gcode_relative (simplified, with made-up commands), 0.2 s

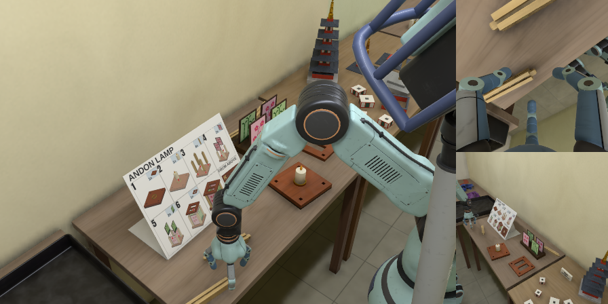R 389 251 62, 0 0 -100, -95 -31 0, 77, tips 0 -47 147, 40 23 147, -41 23 147. Base. Camera -118 803 1104, 52 -57 -63, -75 -66 -2

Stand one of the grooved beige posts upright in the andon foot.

G91 G1 X-0.2 Y1.1 Z-3.1 A0.0 B0.2 C1.0 S77.7
